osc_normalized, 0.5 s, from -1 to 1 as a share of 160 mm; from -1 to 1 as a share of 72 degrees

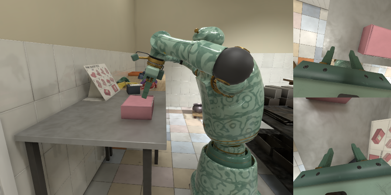R 546 -278 940, 43 13 -89, 88 16 45, 58. L 488 294 980, 30 -9 -95, 0 -100 9, 47. Base. Camera 405 957 1131, 11 -96 -25, -99 -12 0

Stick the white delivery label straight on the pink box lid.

[0.117, -0.792, -0.069, 0.045, -0.183, 0.068, -0.05, 0.000, 0.000, 0.000, 0.000, 0.000, 0.000, 0.15, 0.000, 0.000, 0.000]
